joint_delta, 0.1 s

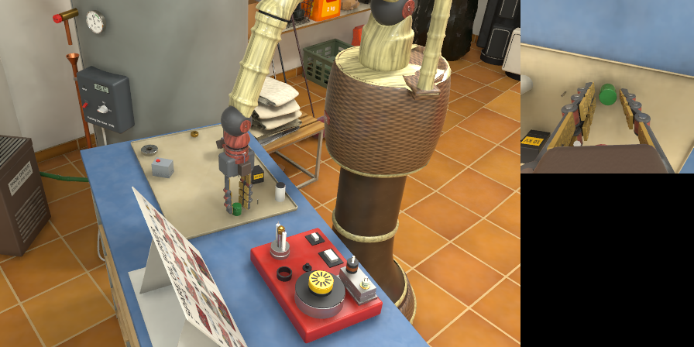R joints -30 43 36 77 0 24 -88, 543 300 40, 0 0 -100, 88 48 0, 40. Torso joints 448. Base. Camera 685 1513 997, -14 -81 -57, -99 15 2

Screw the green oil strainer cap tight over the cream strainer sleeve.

R500503501498500496500500
